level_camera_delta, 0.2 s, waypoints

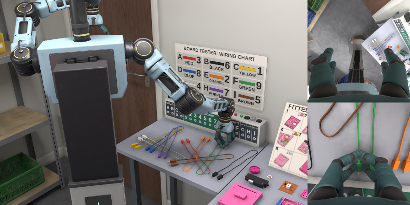R 306 920 1523, 0 100 0, -85 0 53, 0, tips 19 -3 131, 19 6 132, -19 11 131, -19 -10 131. L -306 406 1702, 0 100 0, 99 0 11, 112, tips 19 66 131, 19 -66 131, -19 -66 131, -19 66 131. Base. Camera 936, -2 40 91, 100 5 0

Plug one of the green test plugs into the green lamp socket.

R500497501500500500500t500529479i500459463m500460470r500539470 L500500500 B500500501
